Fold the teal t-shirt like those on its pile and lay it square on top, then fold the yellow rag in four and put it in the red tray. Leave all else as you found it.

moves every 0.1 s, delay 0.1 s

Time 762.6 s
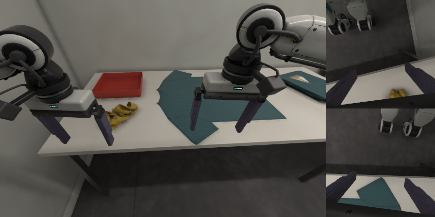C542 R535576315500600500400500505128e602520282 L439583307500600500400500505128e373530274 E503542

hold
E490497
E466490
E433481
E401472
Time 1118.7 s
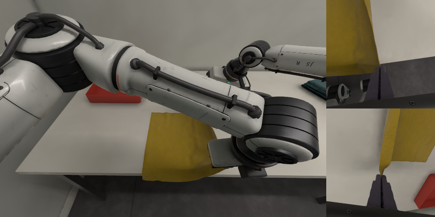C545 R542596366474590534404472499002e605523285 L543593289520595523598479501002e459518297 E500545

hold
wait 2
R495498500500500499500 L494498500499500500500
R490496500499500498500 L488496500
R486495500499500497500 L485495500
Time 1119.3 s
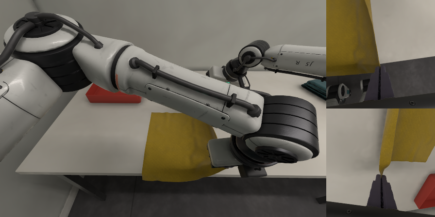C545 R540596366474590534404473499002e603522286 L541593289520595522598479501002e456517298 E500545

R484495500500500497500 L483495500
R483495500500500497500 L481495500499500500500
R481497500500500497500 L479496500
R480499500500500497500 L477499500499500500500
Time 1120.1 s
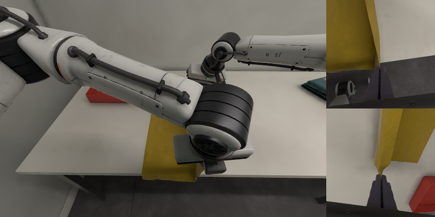C545 R524594366484593533401483499002e588518294 L522591289521596521598479501002e437516300 E500545

R475503501500500496500 L473505499
R475506501500500496500 L472509499499500500500
R475510500500500495500 L473512500499501500500
R476514500500500495500e468502509 L474516500
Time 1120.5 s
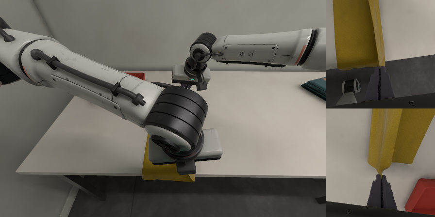C545 R513596366490594533401490499002e576518299 L510594289520596519598479501002e424518300 E500545

R477516500500500495500e468505508 L474518499499500500500
R478516500500500496500e469507507 L475519499
R478516500500500496500 L477519500499500501500
R479516500500500496500 L478518500498500501500
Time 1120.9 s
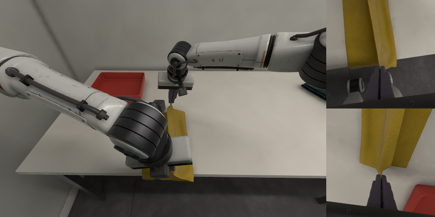C545 R502603366497595532400497499002e562521302 L499601289521596518598479501002e414523299 E500545

R482516500500500496500 L479517499
R483515500500500496500 L481517499499500500500
R484515500500500496500 L483517500
R485515501500500496500 L484517500499500500500e483507494
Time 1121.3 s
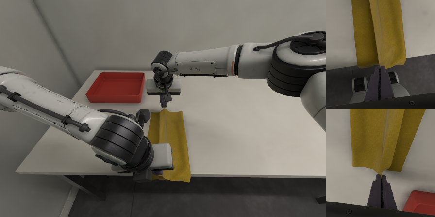C545 R494610366503595532400503499002e550526303 L490609288520597516598479501002e405528296 E500545

R486515501500499497500 L484516500
R488514500500499497500 L486515500
R490513500500500497500 L488514500499500500500
R491512500500500497500 L490513500
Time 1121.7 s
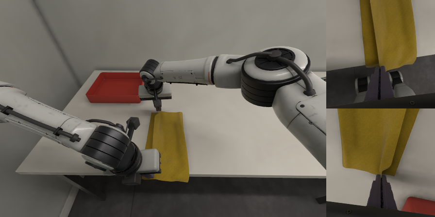C545 R489616366507595531400508499002e540532302 L484616288520597515598480501002e399531293 E500545

R493509500 L492511500
R496505500 L495506500
L499502500
hold
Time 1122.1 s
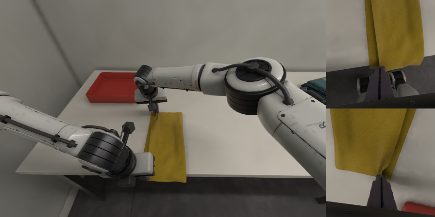C545 R486619366509595531400510499002e537534301 L481620288520597514598479501002e397533292 E500545

R500500500500500499500 L500500500
hold
hold
hold
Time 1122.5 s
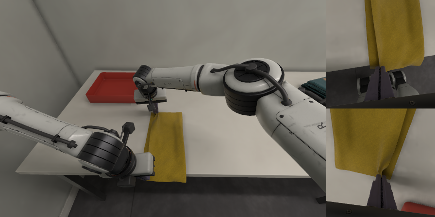C545 R486619366510595531401511499002e536534301 L481620288520597514598480501002e397533292 E500545

hold
R499501501 L498501500500500498500
R499502501 L496501500500500497500
R498502500 L494502500500500497500
R499502500 L494503500500500497500
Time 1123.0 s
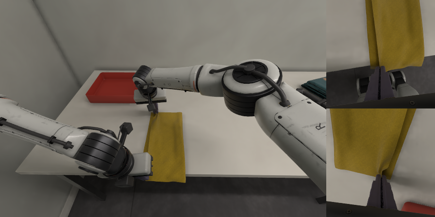C545 R486620366510595531401511499002e535535300 L480620288523596514597477501002e393534290 E500545

R499502500 L494503499500500496500
R499502501 L495502500500500497500
hold
hold
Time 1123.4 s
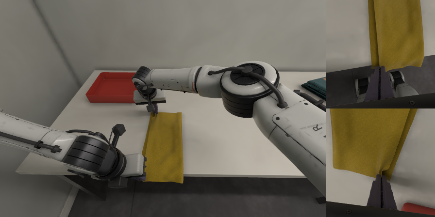C545 R485621367510595531401511499002e535535300 L477621288527595514596473501002e388535287 E500545

hold
L500500500
R501497500 L501497500499500501500
R502493500 L502492500497501504500
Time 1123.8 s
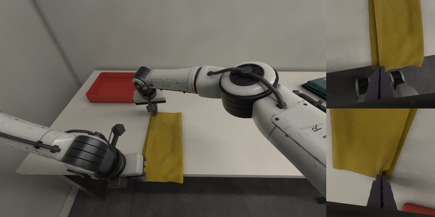C545 R485621367510595531401511499002e535535300 L477621288527595514596473501002e388535287 E500545

R503487500 L504485500496501507500
R505483499 L507478500496501508500
R505482499 L507477500496501508500
R504486499 L505481501496500508500
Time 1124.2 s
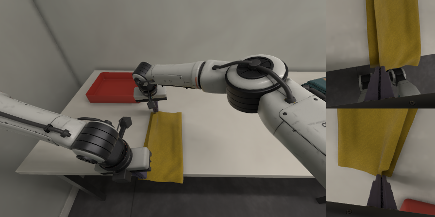C545 R487615366510594532401510499002e538530301 L480614288517598508599483501002e397527292 E500545

R502491500 L501489501497500506500
R499497500 L497497500
R497501500 L494502500
R495504499 L491504500
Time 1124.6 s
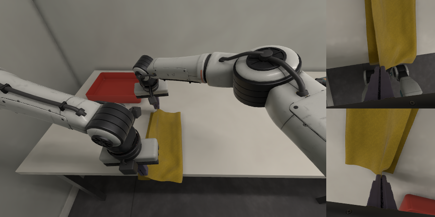C545 R487611366510595531401510499002e538529301 L479610289510599505599490501002e400524293 E500545

R496506500 L491507500
R496509500 L492511500
R496513500 L494515500
R497516500 L494519500
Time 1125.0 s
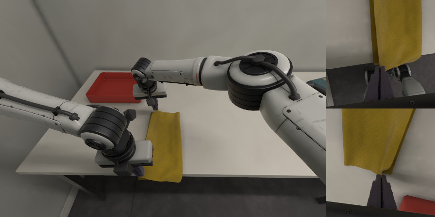C545 R485615366510595531401511499002e536532301 L476614289510599505599490501002e397527292 E500545

R498515500 L495518500
R498511500 L496514500e500504500
R499507500 L498509500e499503500
L499504500e500502500
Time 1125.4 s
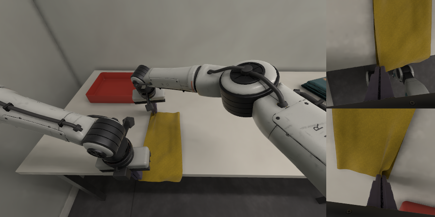C545 R484620366510595531401511499002e534536300 L474621289510599505599490501002e396531292 E500545

hold
hold
R500501500
hold
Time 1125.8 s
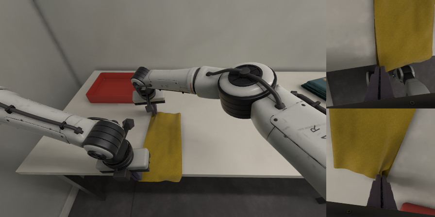C545 R484621366510594531401511499002e534536300 L474621289510599505599490501002e396531292 E500545

hold
R502501500
R504501500500500500513 L500500500500500500513
hold
hold
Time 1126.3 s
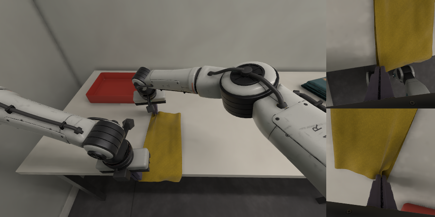C545 R485621366510594531401511499002e535535300 L474621289510599505599490501002e396531292 E500545

hold
hold
hold
R500499500 L500499500
R498495500 L499495500
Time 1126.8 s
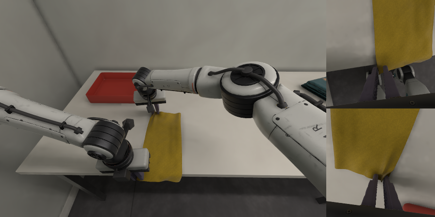C545 R485621366510595531401511499015e535535300 L474621288510599505599490501015e396530292 E500545

R496489500500500500503 L498490500500500500503
R495484500 L497487500
R497481500500501501507 L497485500500500500506
R501480499500505505500 L496485501500500499500
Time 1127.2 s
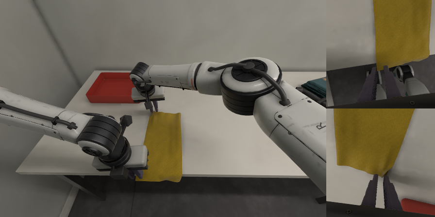C545 R484615366509595531401510499022e535532300 L473616288510599505599489501021e394527290 E500545

R506479497500509510504 L495487502500500498503
R512477494500511512500 L494488503500500498500
R517477492499511512504 L493488504499500498503
R520479491499511512500 L492487506499500498500
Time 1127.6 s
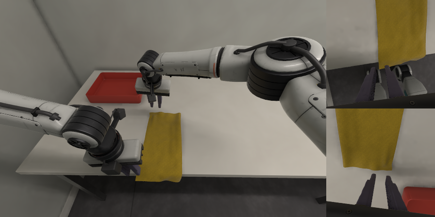C545 R488605364498595531401494514030e550523302 L470610290514599505599486501027e388525286 E500545

R523483490499511512500 L490487508500500498503
R525486487498511511500e545486494 L489488508500500498500
R529489484496512510504e544488491 L489489509500500498503
R534491481495512510500 L489489510500500498500
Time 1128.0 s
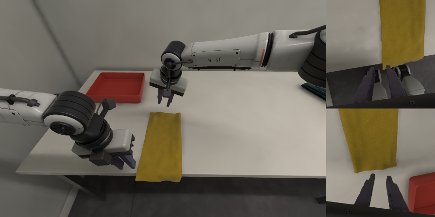C545 R500598358488595530408478532034e570517300 L466604293517598505599483501033e381524279 E500545

R539492478495512510503 L490489509499500498500
R543492476495512510500 L490490509499500498500
R544492475495512510500 L489491509500500498505
R543493475495512509500 L490491508500500498500
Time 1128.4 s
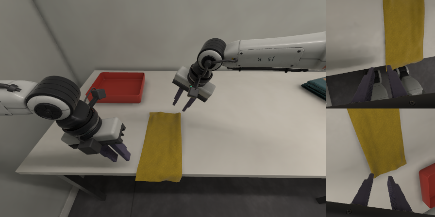C545 R518594348478594527420467549037e595516290 L461600297521598504598479501038e376524273 E500545

R540494477495512509504 L492492508500500498503
R536496479495512510500e540506467 L493494507500500498500
R530497482495512510503e533507469 L494496505500500498503
R522497487495512509500e524507475 L496497504500500498500
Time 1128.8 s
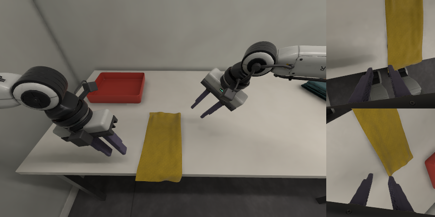C545 R533592339468591526436459565044e613519276 L458597300524597504597476501044e372524269 E500545

R513498492495511509500 L498498503500500498500
R506500497497507506500
hold
R500500500
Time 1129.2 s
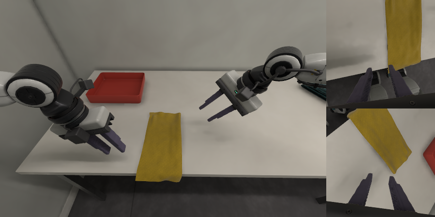C545 R537592337463589526448457574044e618521270 L457596301526597504597474501044e371525268 E500545

hold
B499500500
B491500500
B477500500
B461500500
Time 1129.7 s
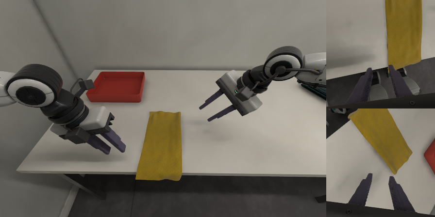C545 R537592337463589525447457574044e618521272 L457597301526597504597474501044e371524269 E500545

B450500500
L500499499500500500500 B447500500
B451500500
B460500500
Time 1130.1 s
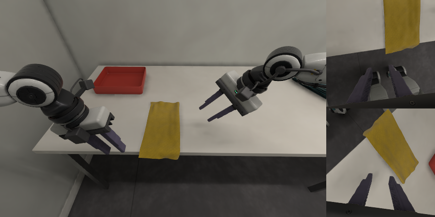C545 R537591337463589526447457573044e618521271 L457596301526597504597474501044e371525268 E500545

B474500500
hold
hold
R500502502500500500500 L500502502500501500503 B500500500
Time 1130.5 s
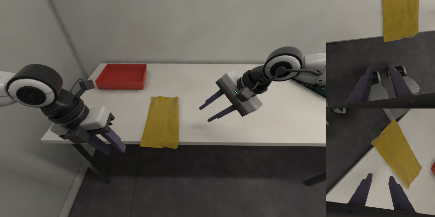C545 R537591337463589526447457573044e618521270 L457597301526597504597474501044e371525268 E500545

R499500499503501502500 L500503501505504503500
R499499497506501503503 L501506501510507506500
R499503497506502503500 L503513504511509507500
R497505495506502504500 L504520506511509507500
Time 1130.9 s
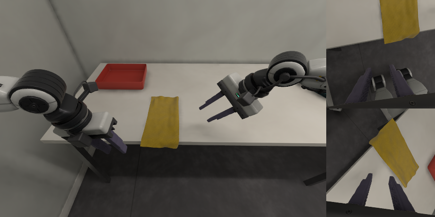C545 R536592336461586533450451571044e620523267 L458600302519597513598482489047e373524271 E500545

R496504491507501504500 L505524505511509506500
R496505490507501504500 L506526505511509506503
R495507489506502504500 L507528506511509506500
R495508487506502504503 L508529507512509506500
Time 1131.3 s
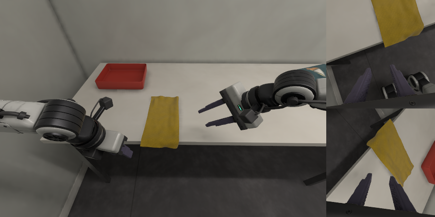C545 R535594332457580542455441567047e624526262 L460611305513596527596495474050e379528278 E500545

R494509486507502504500 L508529506512509507500
R494509486507502504500 L507527506512509507503e521516520
R494509486506501504500 L506524506511509506500
R494509486506501504500 L505520506511509506500
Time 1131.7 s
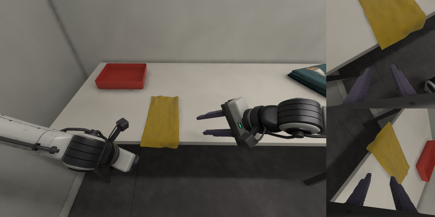C545 R532598326453572551461432561050e627531256 L463623307508591541591510461053e388535287 E500545

R494510486507501504500 L505515505512509506500
R494510487507502504503 L503510504512509506500
R494509489507502504500 L502504503512510507500
R494508491506501503500 L501501503511509507503
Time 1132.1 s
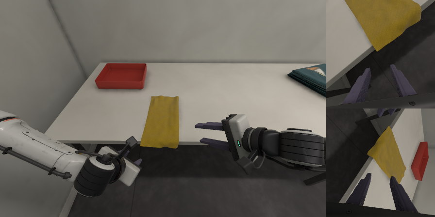C545 R529602320451564559467423555050e629538252 L465628309506583556583527452053e395542291 E500545

R496505494504500502500 L501500502507505504500
Re500512494
Re501512493
Re500511494
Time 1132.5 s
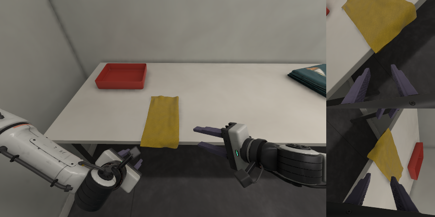C545 R528604318450561561468421552053e629543250 L465628310506579561580533450056e397543292 E500545

Re500511494
Re499512494
Re499512494
Re499512494
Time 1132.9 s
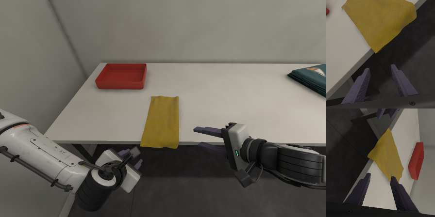C545 R528604319450561561468421552053e630548247 L465628310506579561580533450056e397543292 E500545

Re499510495
Re499511494
Re498512494
Re498513493
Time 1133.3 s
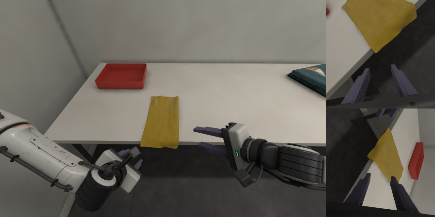C545 R528604318450561561468421552053e629553244 L465628310506579561580533450056e397543292 E500545

Re498514493
Re497515493
Re497516492
Re495517492
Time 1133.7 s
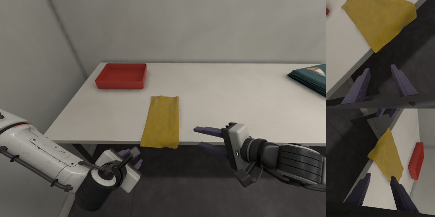C545 R528604318449561561468421552053e628559241 L465628310506579561580533450056e397543292 E500545

Re495518491
Re493519491
Re492522490
Re490525488
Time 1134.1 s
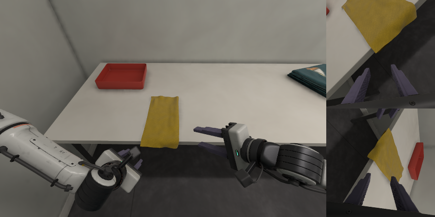C545 R528604319450561561468421552053e626568237 L465628310506579561580533450056e397543292 E500545

Re487527488
Re485528487
Re482530487
Re478531486
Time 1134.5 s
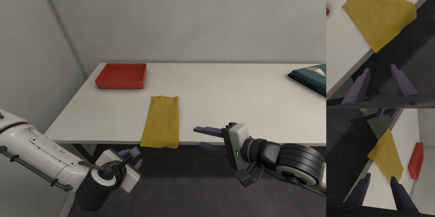C545 R528604319449561561468421552053e619580231 L465628310506579561580533450056e397543292 E500545

Re475532486
Re471532487
Re468531488
R500500500500501500503e465529489 L500500500500501500500
